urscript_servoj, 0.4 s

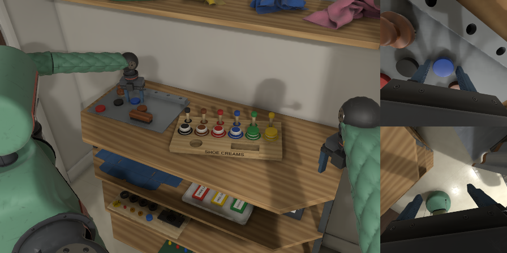R joints 70 48 -52 107 -97 115 -128, 752 -288 1080, 0 0 -100, 0 -100 0, 110. L joints 72 85 -86 90 88 -75 51, 639 779 822, 0 0 -100, 73 -69 0, 63. Torso joints 638. Camera 101 -636 1773, 41 68 -61, 84 -54 -5
servoj([1.2278, 0.8421, -0.9045, 1.8602, -1.6921, 2.0142, -2.2287]) # right
rq_move(0) # right
servoj([1.2513, 1.4889, -1.5089, 1.5667, 1.5424, -1.3109, 0.8924]) # left
rq_move(110) # left
set_torso([0.638])

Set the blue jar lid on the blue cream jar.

servoj([1.2507, 1.4885, -1.5086, 1.5660, 1.5433, -1.3118, 0.8922]) # left
rq_move(159) # left
